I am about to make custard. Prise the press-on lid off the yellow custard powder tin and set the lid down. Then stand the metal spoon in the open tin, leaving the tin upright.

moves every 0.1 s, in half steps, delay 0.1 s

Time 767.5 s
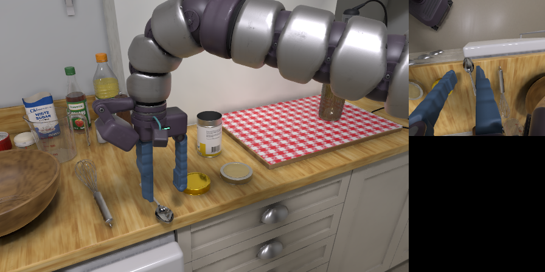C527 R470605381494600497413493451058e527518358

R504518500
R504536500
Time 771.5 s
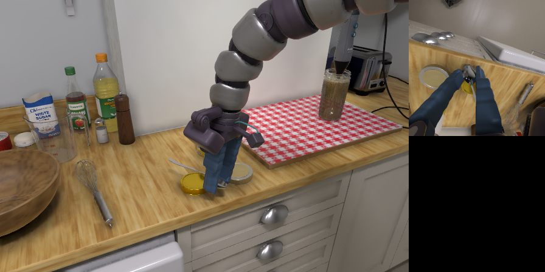C527 R504615400485599502439492421038e553501370

R510532501
R504524498502500500500
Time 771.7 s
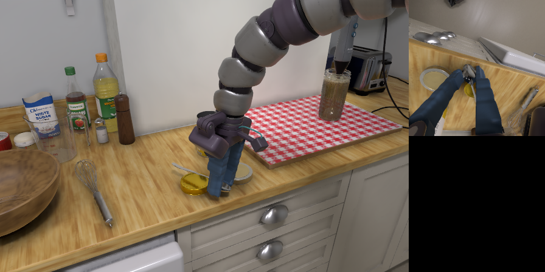C527 R506619400487599501440493421038e553503372

R502514498
R500504498500500502512
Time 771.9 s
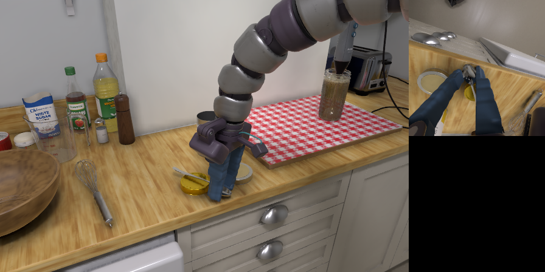C527 R506622400487599502440493420038e553505373

hold
hold
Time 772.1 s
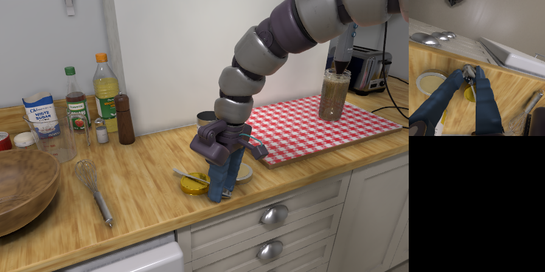C527 R506623400486599501440493420043e553505373

hold
hold
